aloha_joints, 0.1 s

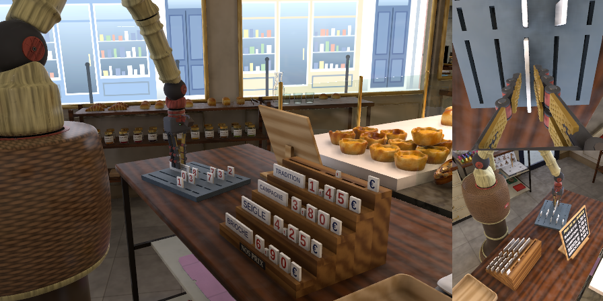R joints -25 36 39 77 0 27 -73, 570 253 57, 1 0 -100, -99 -13 -1, 21. Torso joints 372. Base. Camera -116 -1021 473, 56 79 -25, 81 -58 -2
[-0.436, 0.622, 0.683, 1.348, 0.004, 0.475, -1.266, 0.16, 0.372, 0.000, 0.000, 0.000]

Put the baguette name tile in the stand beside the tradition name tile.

[-0.436, 0.627, 0.686, 1.346, 0.003, 0.465, -1.266, 0.16, 0.372, 0.000, 0.000, 0.000]
